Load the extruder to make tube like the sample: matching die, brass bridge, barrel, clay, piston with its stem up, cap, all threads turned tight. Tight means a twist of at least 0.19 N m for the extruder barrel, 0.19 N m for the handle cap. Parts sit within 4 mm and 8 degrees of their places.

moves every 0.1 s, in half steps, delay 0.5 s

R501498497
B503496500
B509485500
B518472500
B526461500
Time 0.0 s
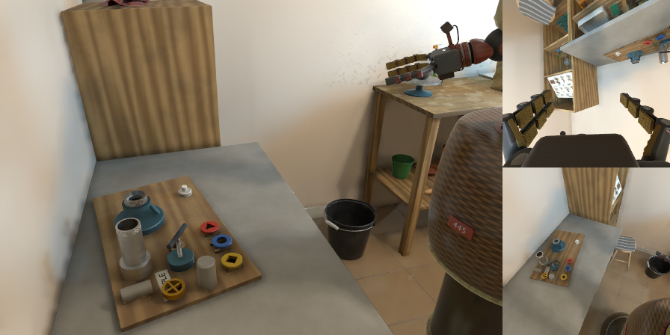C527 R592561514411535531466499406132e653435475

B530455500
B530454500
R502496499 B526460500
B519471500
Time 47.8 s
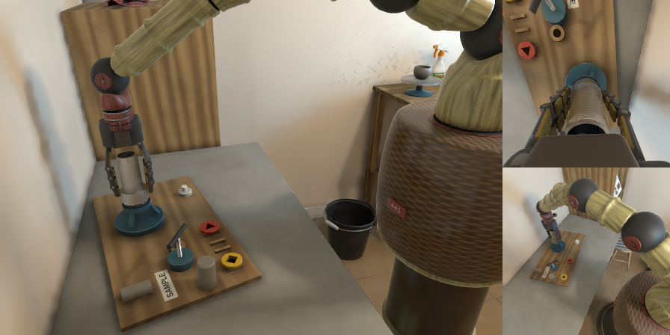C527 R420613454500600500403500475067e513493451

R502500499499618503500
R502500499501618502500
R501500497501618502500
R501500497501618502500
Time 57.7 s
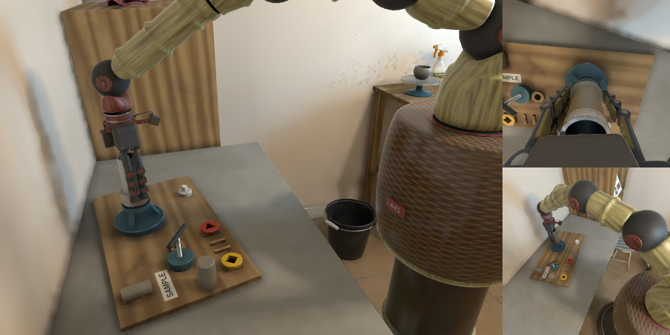C527 R421614455500600500454500589067e514495452

R500496500503618501500
R500496500503618501500
R500496500502616499500
R500496500502616499500
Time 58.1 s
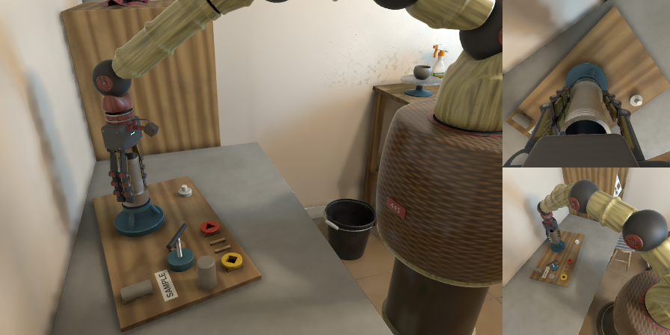C527 R421615454499600499544501590067e514495452

R500496500502616499500
R503496501500618500500
R503496501500618500500
R503496501500618500500
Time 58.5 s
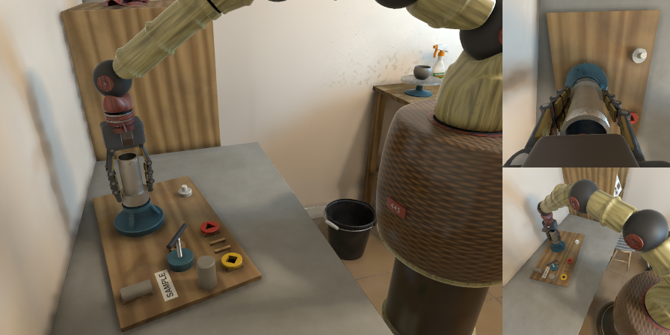C527 R420615454499600499596502527067e514494452

R503496501500612500500
R503496501500594500500
R503496501500570500500
R503496501500538500500
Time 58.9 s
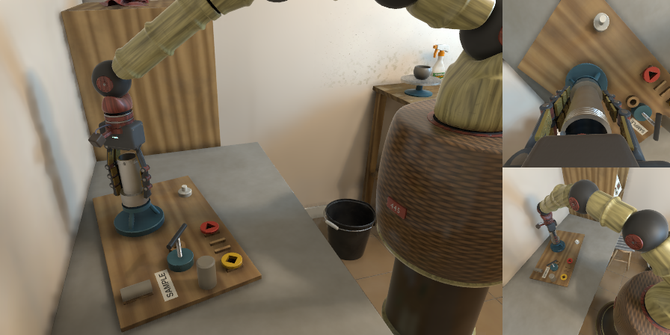C527 R420615454499600500590501457067e514494452

Re491510501
hold
hold
hold
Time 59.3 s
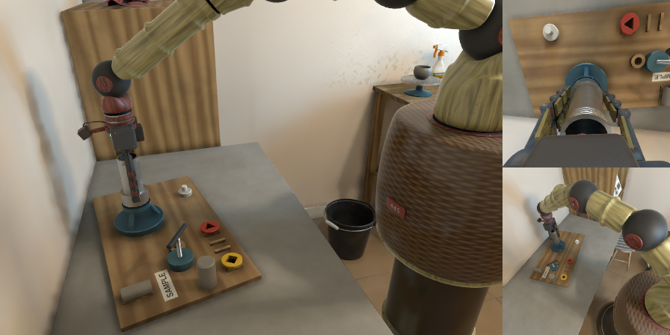C527 R420615454499600500534500406067e514494452

R504496500500500500512
hold
hold
hold
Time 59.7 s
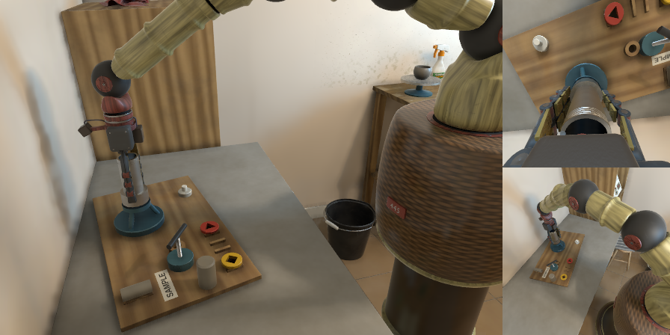C527 R420615454499600500517500402067e514494452

hold
R503496498
R503496498500496500500
R503496498500476500500
R503496498498452501500
R503496498498420501500
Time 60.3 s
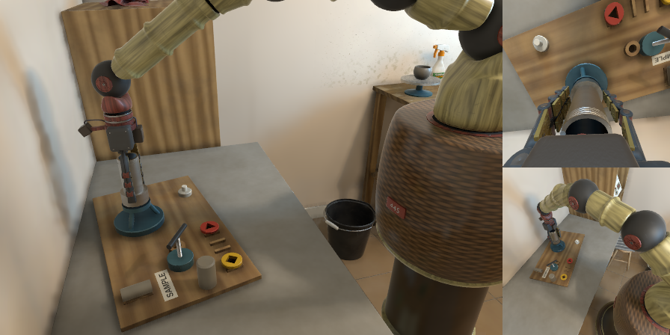C527 R420615455499600500517500402078e514494452

R504494500500398500500
R504494500501386502500
R503496498501382502500
R503496498500382500500
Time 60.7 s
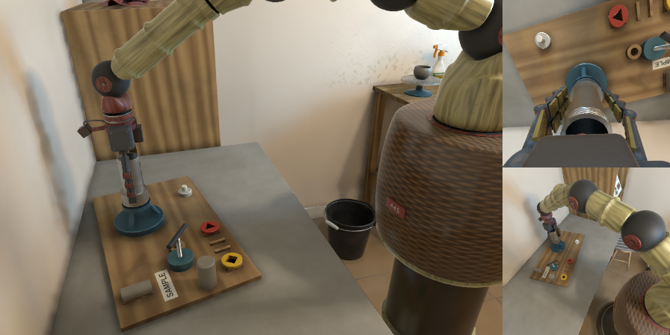C527 R420615454499600499534500406079e514494452

R504496500500382500500
R503496501500384500500
R503496501500384500500
R503494498500384500500
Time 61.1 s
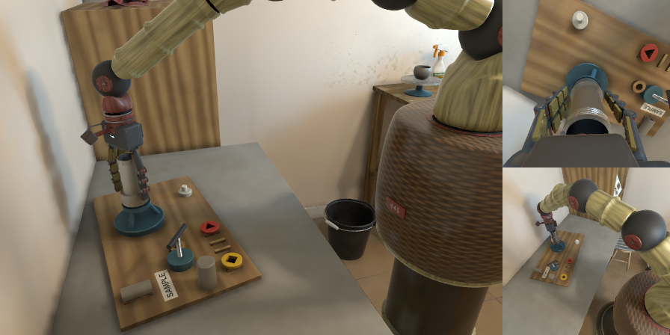C527 R420615454499600500585501447079e514494452

R503494498500382500500
R503494498500382500500
R503496501500384500500
R503496501500384500500
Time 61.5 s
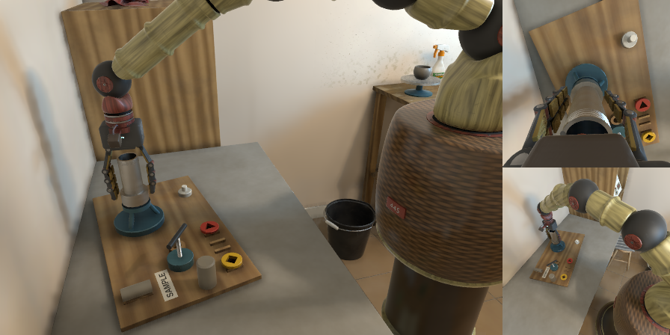C527 R420615455499600500596501527079e514494452

R504496500500382500500
R503496498500382500500
R503496498500384500500
R503496498500384500500
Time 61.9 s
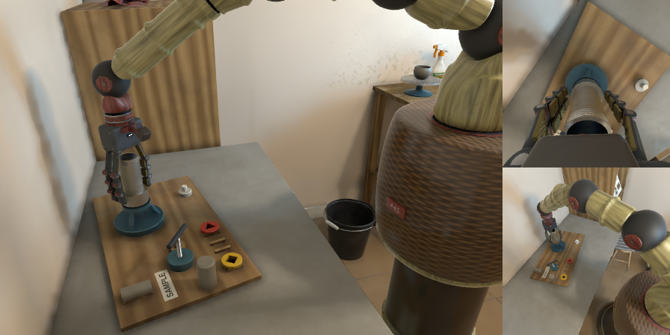C527 R420615454499600500535501594079e514494452

R504496500500384500500
R504494500498382501500
R504494500498382501500
R503496498500382500500
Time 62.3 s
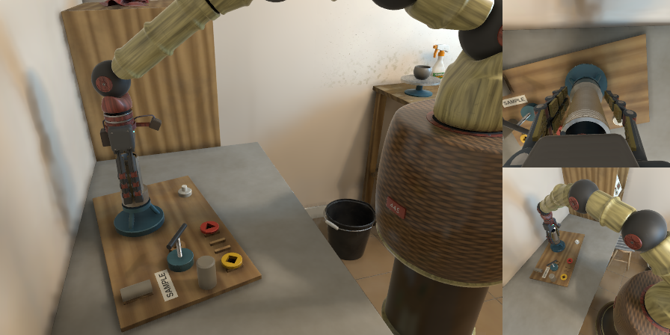C527 R420615455499600500454500589079e514494452

R503498498501384502500
R503496498501384502500
R504494500500384500500
R504496500500382500500
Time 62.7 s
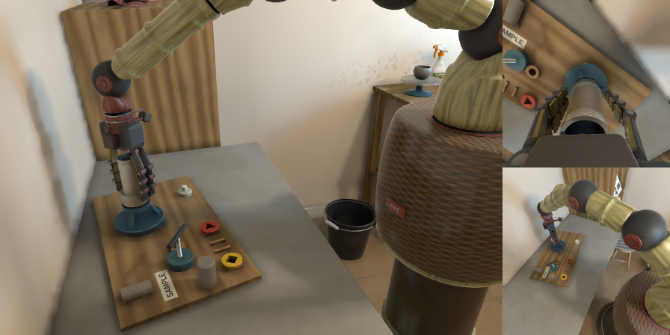C527 R420615455499600499407500536079e514494452

R504498500500386500500
R503496498500406500500
R503494498500432500500
R503496498500462500500
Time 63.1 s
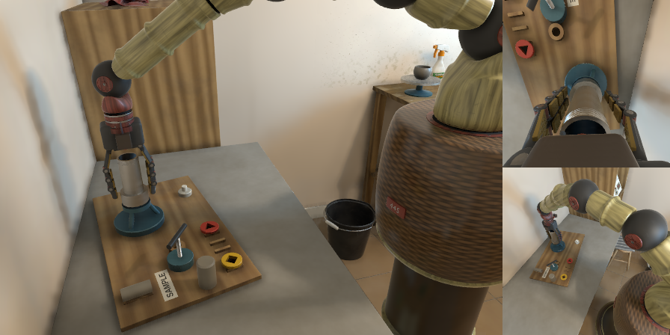C527 R420615454499600500411499455079e514494452

hold
hold
R504494500500502500477
hold
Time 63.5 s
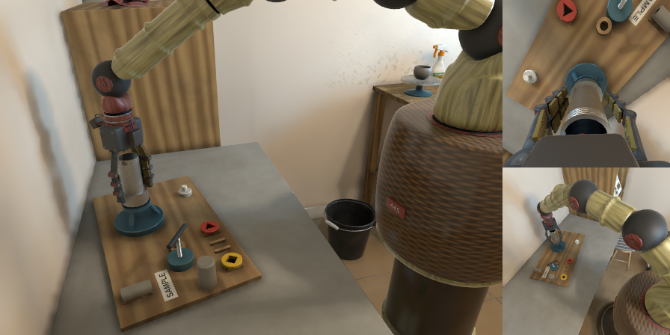C527 R420615454499600500464500407079e514494452

hold
hold
hold
hold
hold
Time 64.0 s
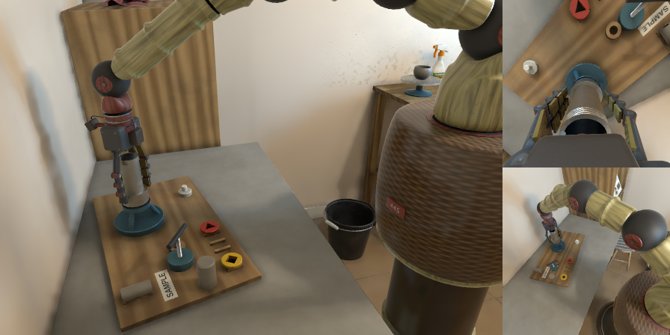C527 R420615455499600500474500403079e514494452

hold
hold
hold
R502496499500504500500
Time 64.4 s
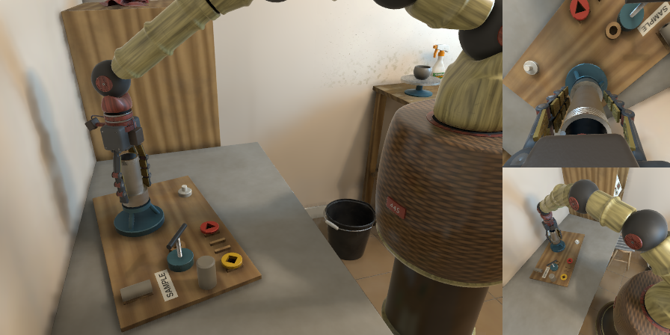C527 R420615455499600500474500404068e514494452

R502496499500522500500
R502498499501548502500
R503498498501580502500
R503498498501604502500
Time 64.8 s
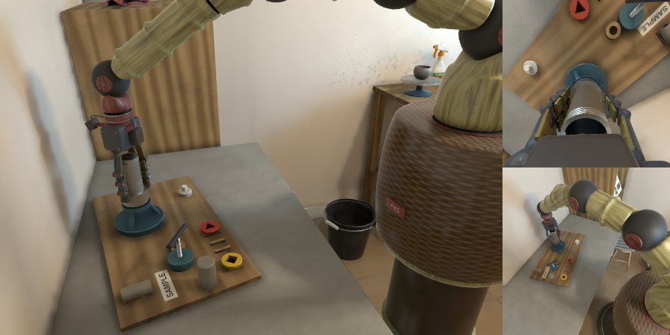C527 R420615455499600500474500404067e514494452

R502498499500614500500
R502498499500616500500
R502498499500618500500
R502498499500618500500
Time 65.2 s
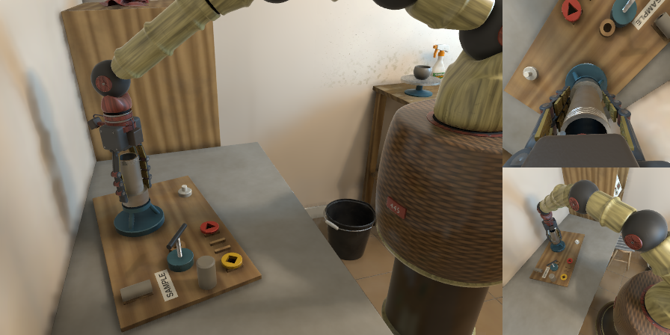C527 R420615455499600500459499409067e514495452

R502498499500618500500
R502498499500618500500
R502498499500618500500
R501498497500616500500
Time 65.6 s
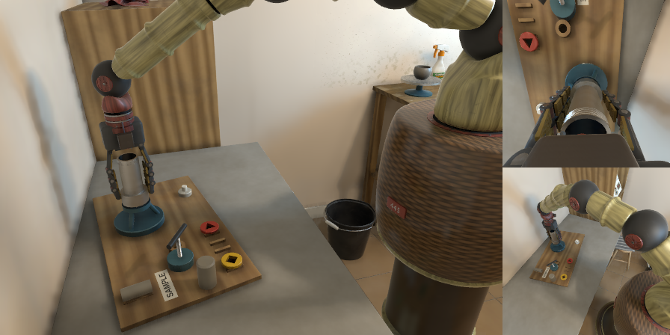C527 R420615455499600500404499474067e514495452

R501498497500616500500
R501498497501618502500
R502498499501618502500
R502498499501618502500
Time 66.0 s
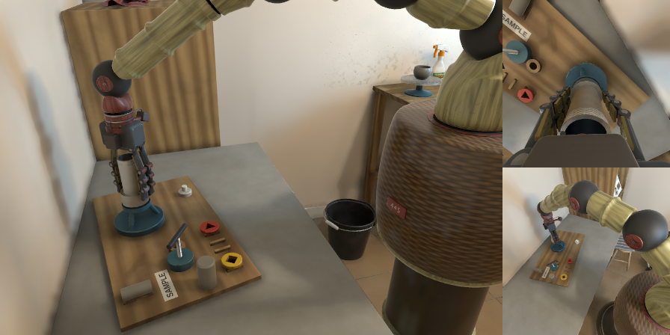C527 R420615455499600500411499545067e514495452

R502498499501616502500
R500498500501616502500
R500498500501618502500
R500498500501618502500
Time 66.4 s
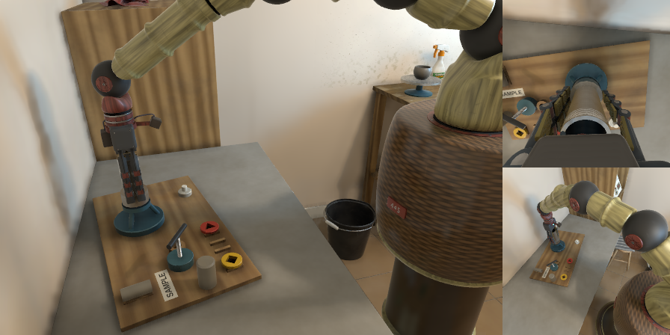C527 R421615455500600500473500596067e514495452

R500498500501618502500
R500496500501618502500
R500496500502618499500
R502496499502616499500
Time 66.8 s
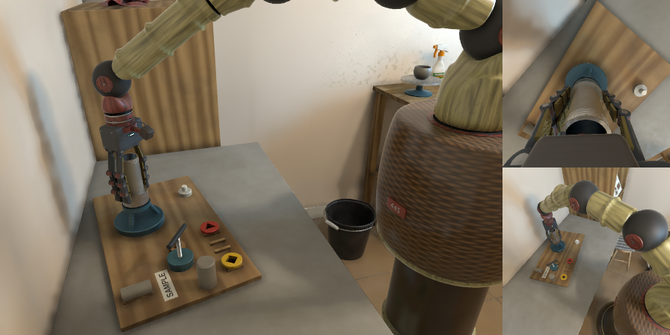C527 R421615454499600499553501585067e514495452

R502496499500616500500
R502496499500618500500
R502496499500618500500
R502496499500614500500
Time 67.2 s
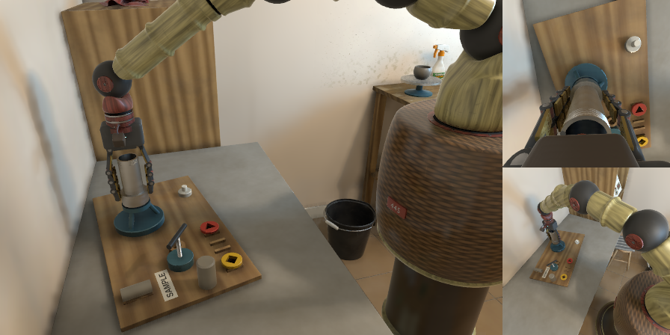C527 R420615454499600499599501517067e514495452

R503496501500594500500
R503496501500568500500
R503496501500538500500
hold
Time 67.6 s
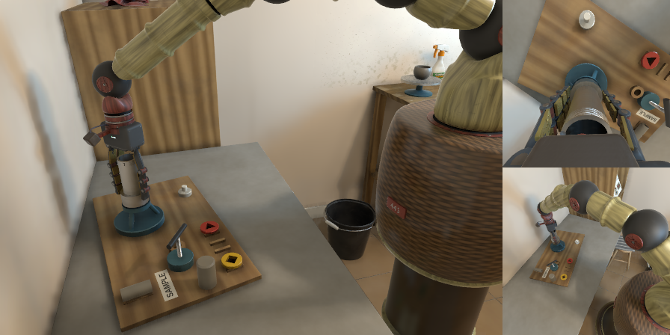C527 R420615454499600499579500438067e514495452

hold
hold
R502496499500500500512
hold
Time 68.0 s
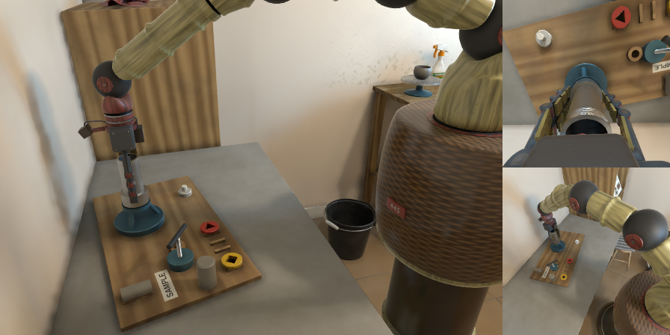C527 R420615454499600499523499403067e514495452

hold
hold
hold
Re492508498
hold
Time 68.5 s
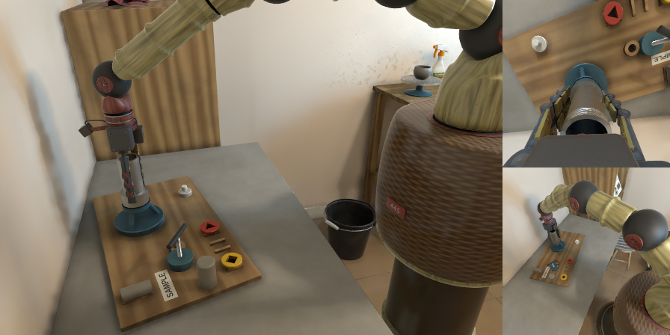C527 R420615454499600499516499401067e514495452

hold
R504496500501486502500
R504496500501464502500
R503496498500436500500
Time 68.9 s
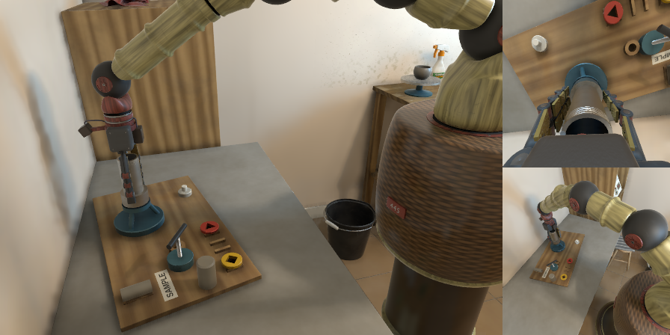C527 R420615455499600499517499401075e514495452

R503494498500408500500
R502496499500390500500
R503494501500384500500
R504496500500382500500
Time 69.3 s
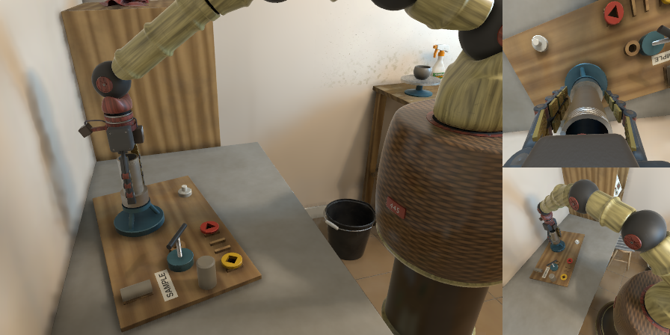C527 R420615455499600499520500402079e514494452

R504494500500382500500
R503496498500382500500
R503496498500384500500
R504496500500384500500
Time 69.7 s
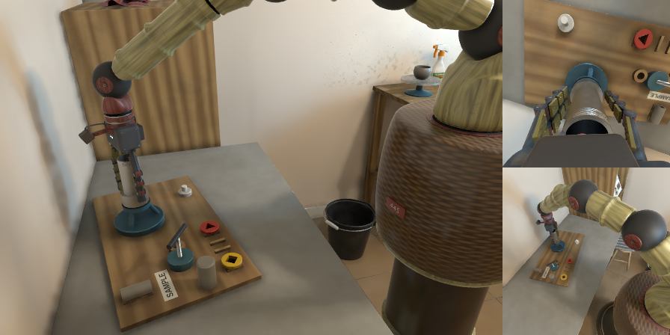C527 R420615455499600500571500430079e514494452

R504496500500382500500
R504494500500382500500
R504496500500384500500
R503496498500384500500
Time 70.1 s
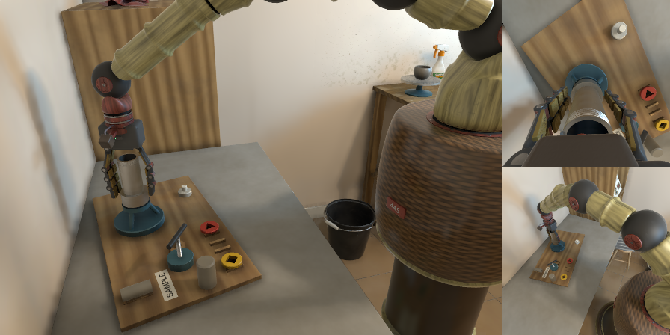C527 R420615455499600500600501506079e514495452

R503498498500382500500
R503496498500394500500
R504496500500418500500
R504496500500448500500
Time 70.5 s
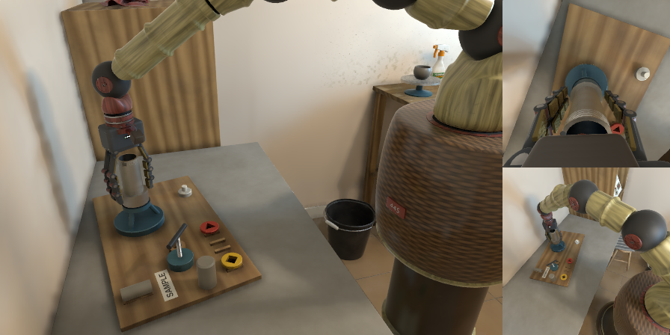C527 R420615455499600500562501578079e514494452

R504496500500476500500
hold
hold
R503496498500502500477
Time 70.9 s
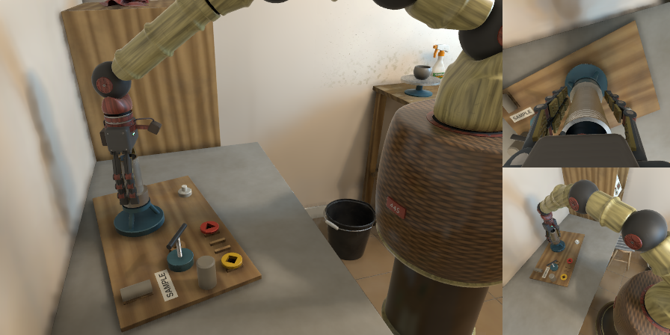C527 R420615454499600500487500599079e514495452

hold
hold
hold
hold
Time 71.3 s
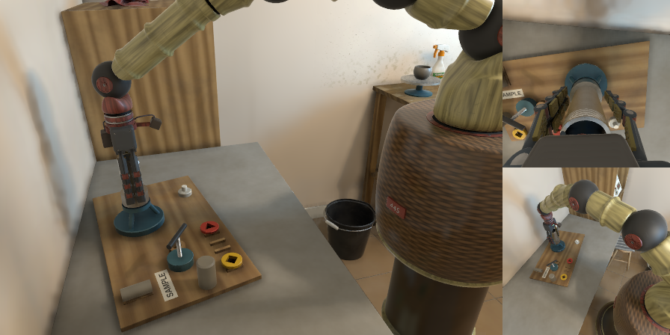C527 R420615455499600500464500593079e514495452

hold
hold
hold
hold
hold
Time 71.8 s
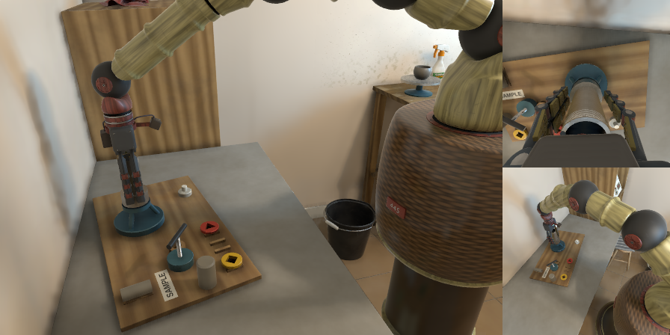C527 R420615455499600500464500593070e514495452

R504496500500510500500
R504496500500530500500
R504496500500556500500
R504496500500580500500
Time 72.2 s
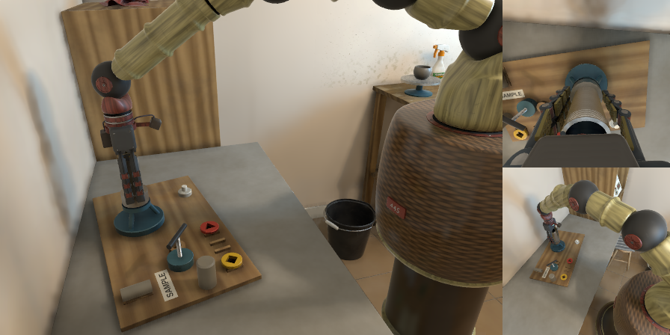C527 R420615454499600500464500593067e514495452

R504496500501596502500
R504496500501602502500
R504496500500602500500
R504496500500602500500
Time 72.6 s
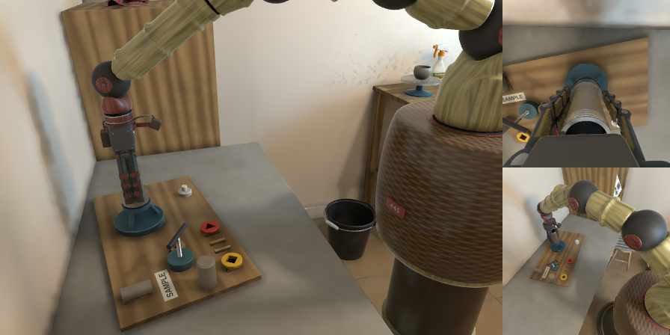C527 R420615454499600500473500596067e514495452

R503496498500592500500
R503496498500572500500
R503496498500546500500
hold
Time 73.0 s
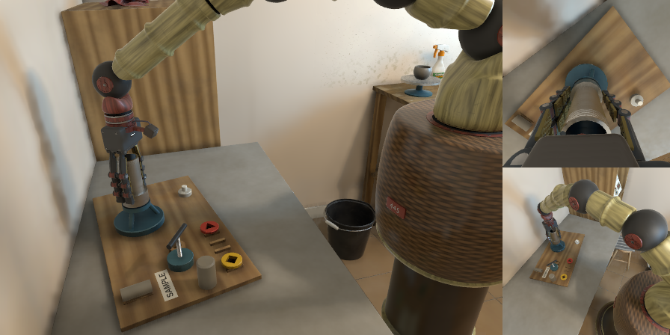C527 R420615455499600499535501594067e514494452

hold
R503496498500500500500
hold
R503496498500510500500
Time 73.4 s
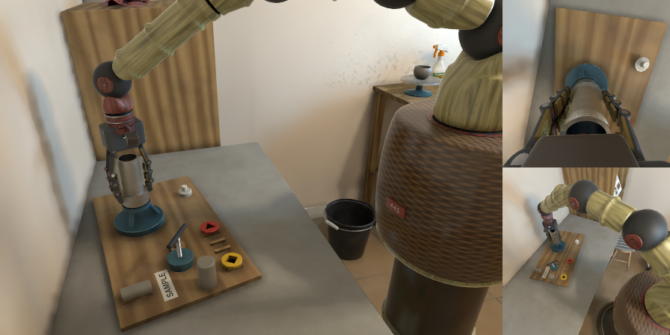C527 R420615455499600499584501554067e514495452

R503496498500530500500
R503496498500544500500
R503496498500548500500
R503496498500538500500
R503496498500520500500
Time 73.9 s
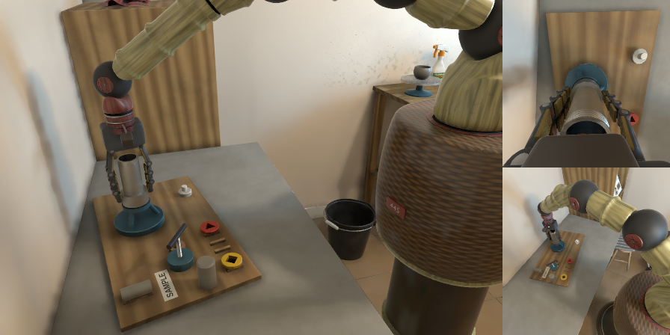C527 R420615455499600499588501547067e514495452

hold
Re486516497
hold
hold
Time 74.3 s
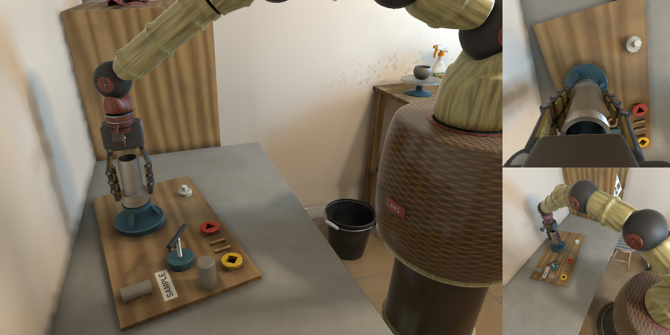C527 R420615455499600499598501522067e514495452

hold
R503496498500520500500
R503496498500538500500
R502496499502548499500
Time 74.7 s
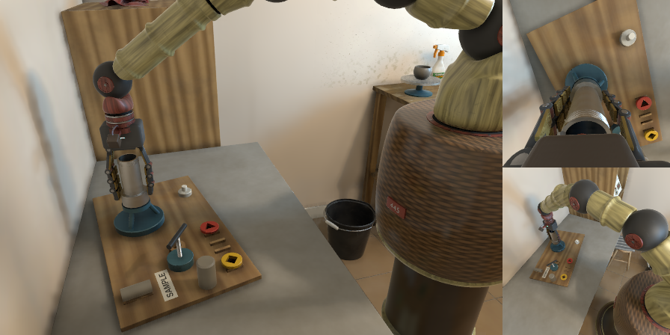C527 R420615455499600499599501513067e514494452

R502496499502546499500
R502496499500530500500
hold
hold
